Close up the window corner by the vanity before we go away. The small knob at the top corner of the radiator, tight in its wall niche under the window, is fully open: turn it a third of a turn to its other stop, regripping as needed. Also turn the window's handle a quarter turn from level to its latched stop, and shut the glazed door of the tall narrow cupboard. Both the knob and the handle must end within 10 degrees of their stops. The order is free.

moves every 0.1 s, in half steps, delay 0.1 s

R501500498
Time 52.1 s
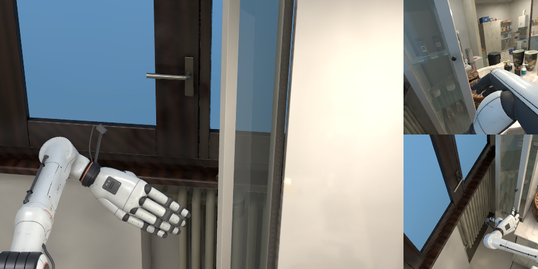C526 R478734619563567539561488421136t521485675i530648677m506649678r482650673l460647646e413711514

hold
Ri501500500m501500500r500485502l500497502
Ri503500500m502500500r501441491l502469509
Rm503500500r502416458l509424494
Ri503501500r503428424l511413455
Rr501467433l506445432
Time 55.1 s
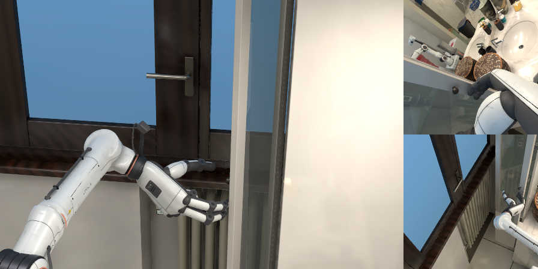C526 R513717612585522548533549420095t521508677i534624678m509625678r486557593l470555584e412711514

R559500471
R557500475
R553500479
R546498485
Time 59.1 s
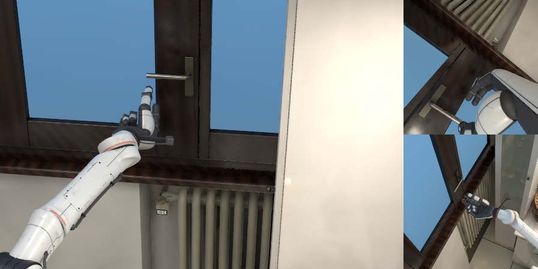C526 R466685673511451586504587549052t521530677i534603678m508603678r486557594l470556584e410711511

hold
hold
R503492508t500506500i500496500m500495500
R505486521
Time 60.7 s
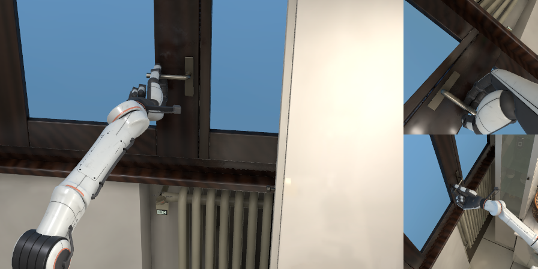C526 R471674694511450586506587549016t521548677i534588678m509582678r486557594l470556584e419712533

R500494504t500505500i500496500m500494500
R501496503t500505500i500496500m500494500
R501500498500500496500t500505500i500495500
R502504496498500490500t500505499i500496500
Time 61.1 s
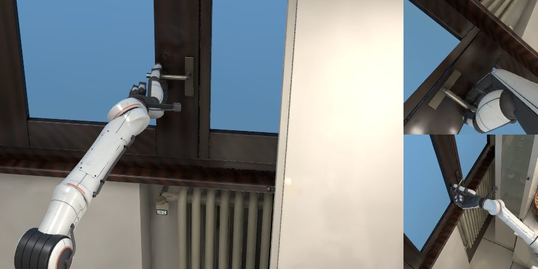C526 R471673695510450586507587549002t522554677i534582678m509574678r486557594l470556584e420712534

R502512496497500483500t500501500i500495500
R504518497496500476500t500500499i500495500
R505526498497500470500i500495500
R507532499495500464500t499507498i500500499m500499499
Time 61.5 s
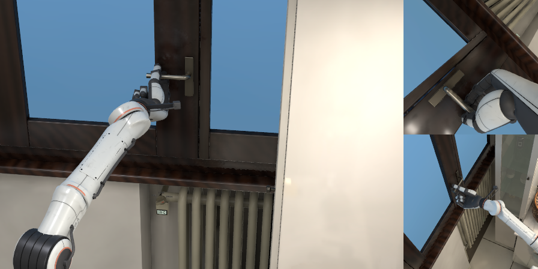C526 R471675695501451587522585547007t523547678i534576678m509574678r486557594l470556584e419712533

R510534498494502463500t500517496i499498499m500496498r500500499l500500499
R512536499494502463500t501527492i498495497m499492496r500500496l501500496
R513536500496500462500t502535488i498490496m499488494
R518534500496500462500t502532488i498491496r500500496l501501496
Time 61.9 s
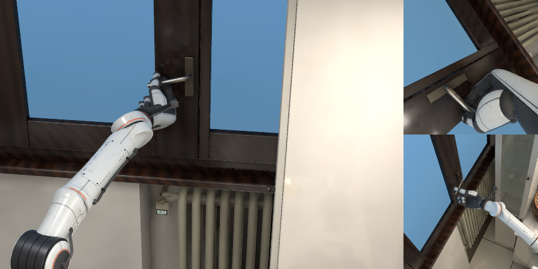C526 R472680695490455589543579544000t522555677i532572676m509568676r486557591l470556582e419712532

R522532500494500463500r500500496l501501496
R523530498494500462500r500500496
R526528497496500462500r500501496l500501497
R529526496495500464500r500501496l500501497
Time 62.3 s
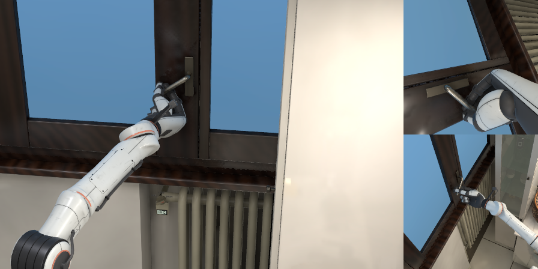C526 R475687695476464590566562542000t523557676i532572676m509567675r486557586l470557577e420712532

R530524497494502462500r499501496l500501497
R531522495496502462500r499501496l500501497
R533520496496500462500
R536518495494500462500r500502498l500501498
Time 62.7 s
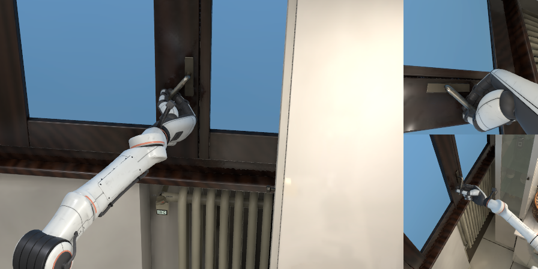C526 R479691694469474591580545540000t523557676i532572676m509567675r486558581l469558574e420712532

R536514495496500462500
R538512496496502462500r500502499l500501499
R538510494496502462500r499502499
R537506494495500464500
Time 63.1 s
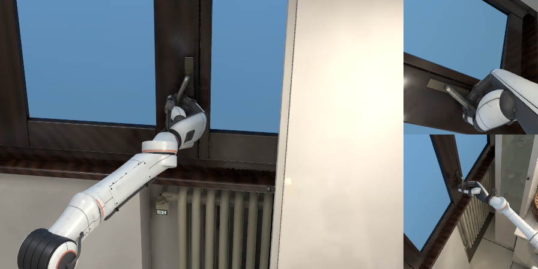C526 R484694693463489592590520539000t523557676i532572676m509567675r486560580l469560572e423713534

R536504495497500470500
R531502495497500474500
R528500494498502477500
R527498495499502479500
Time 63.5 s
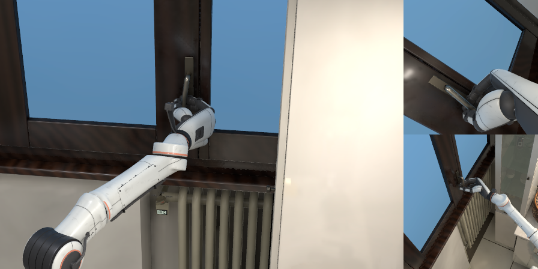C526 R489695693462500592592501538000t522557676i532571676m509567675r485561580l469560572e425713536

R525498495498500481500
R522498495498500486500
R518498495500500491500
hold
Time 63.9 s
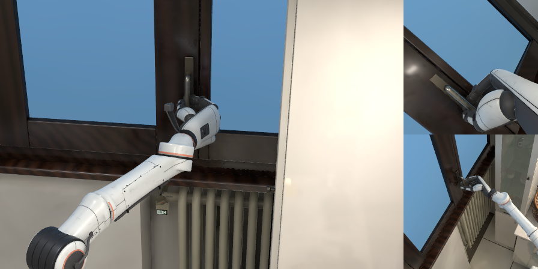C526 R491695693462505592592492539000t522557676i532571676m509567675r485561580l469560572e426714537

hold
R508498497501500507500t501520492i499495498m499495497
R504500497500500513500t500507498i500498499m500498499
R502500496502500514500t500499500i500501500m500501500
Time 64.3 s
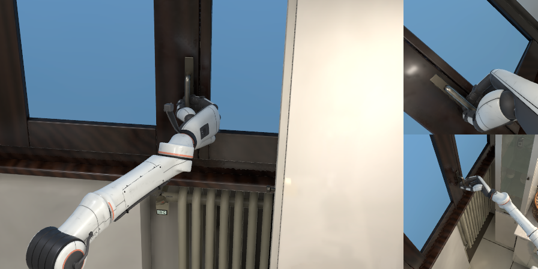C526 R491695693462504592592494538000t522557676i532571676m509567675r485561580l469560572e426714537

R500498496503500513500t500499500
R501498489501500507500t500496500i500506501m500508501r500499502l500499502
R503498484t499495500i500508501m501511501
R508498475t499489500i501514502m500517502r501495505l502496505
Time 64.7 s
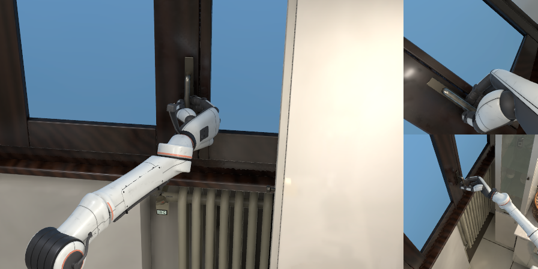C526 R491695692462500593593500538000t523553676i532575676m509572676r485560581l468559573e425713536

R512498466t499485500i501516501m500518501r500498508l501499504
R512502453499502502500t499482500i501520501m499519501r500499506l501498508
R512512444497506505500t500484500i501518501m500518501r500500504
R504532437497512514500t500491500i500511501r500500503l501499505
